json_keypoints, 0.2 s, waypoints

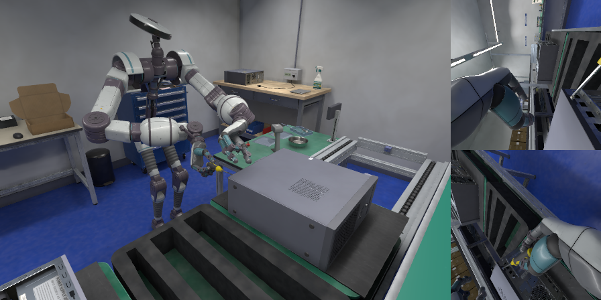R 841 -223 989, 99 -6 8, 4 -47 -88, 14, tips 21 40 153, 34 73 154, 9 75 154. L 1054 -261 1109, 83 -28 -48, 13 94 -33, 24, tips 21 -27 153, 22 -89 155, 9 -54 93. Base. Camera 1582 -840 1496, -66 63 -41, 69 72 -1
{"right": {"points": [722.1, -215.4, 979.2, 840.8, -214.7, 1003.9, 842.2, -230.9, 974.0], "thumb": [21.4, 39.6, 152.9], "index": [33.5, 73.0, 154.1], "middle": [8.5, 75.0, 154.0]}, "left": {"points": [953.9, -228.0, 1166.0, 1056.8, -240.7, 1101.7, 1051.3, -281.8, 1116.0], "thumb": [21.3, -27.3, 153.3], "index": [22.0, -88.8, 154.7], "middle": [8.7, -54.4, 92.9]}, "base": [0.0, 0.0, 0.000]}

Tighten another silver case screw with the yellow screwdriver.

{"right": {"points": [722.6, -221.1, 984.1, 841.9, -220.5, 1000.6, 842.6, -230.3, 982.6], "thumb": [23.6, 58.7, 146.9], "index": [31.1, 60.6, 149.8], "middle": [8.8, 68.0, 151.6]}, "left": {"points": [954.1, -228.9, 1166.8, 1057.1, -241.2, 1102.9, 1051.7, -281.6, 1116.4], "thumb": [21.5, -27.6, 153.4], "index": [21.8, -88.7, 154.7], "middle": [8.6, -54.0, 92.7]}, "base": [0.0, -0.1, 0.000]}
